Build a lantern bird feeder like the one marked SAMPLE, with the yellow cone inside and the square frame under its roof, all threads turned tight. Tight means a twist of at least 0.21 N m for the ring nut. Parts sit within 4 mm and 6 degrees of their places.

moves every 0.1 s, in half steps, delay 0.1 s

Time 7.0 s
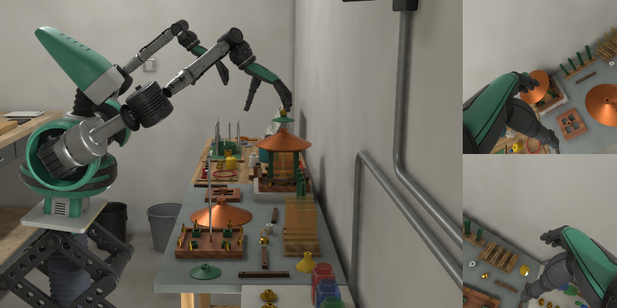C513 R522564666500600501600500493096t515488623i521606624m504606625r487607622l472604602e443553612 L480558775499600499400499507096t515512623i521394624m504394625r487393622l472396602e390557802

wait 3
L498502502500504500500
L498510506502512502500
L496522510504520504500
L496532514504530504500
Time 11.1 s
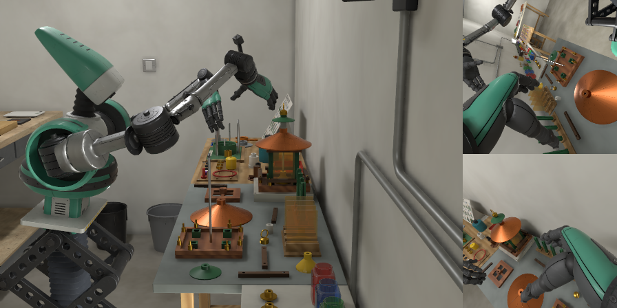C513 R511560697470559575595513528096t515488623i521606624m504606625r487607622l472604602e447569603 L486598763540589477528512595096t515512623i521394624m504394625r487393622l472396602e410604805

R492404482595498536500e497560464
R507400450597502542500e493566464
R522398418599506548500e489564464
R534408397599510554500e485562464
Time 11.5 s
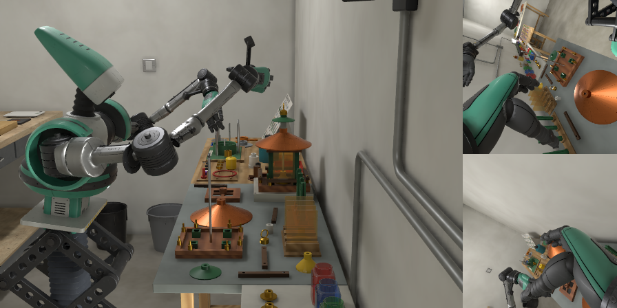C513 R510537695463490592591515539096t515488623i521606624m504606625r487607622l472604602e446581595 L486598763540589477528512595096t515512623i521394624m504394625r487393622l472396602e410604805

R543428385595512558500e483558468
R544452391585512558500e481552472
R542478405575512558500e484538478
R542506423567514560500
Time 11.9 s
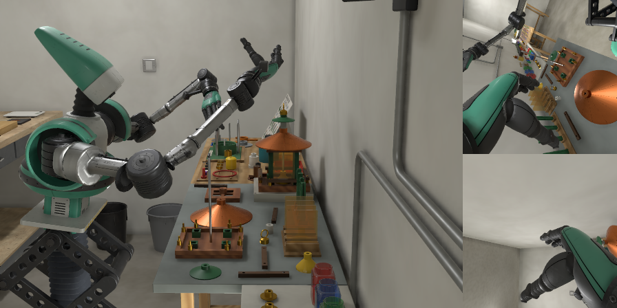C513 R519518670489423563586525545096t515488623i521606624m504606625r487607622l472604602e443593588 L486598763540589477528512595096t515512623i521394624m504394625r487393622l472396602e410604805

R539534439557514565500e484528482
R535562449550512569500e482524482
R529588457542512573500e482522482
R519608458536512577500e478520478
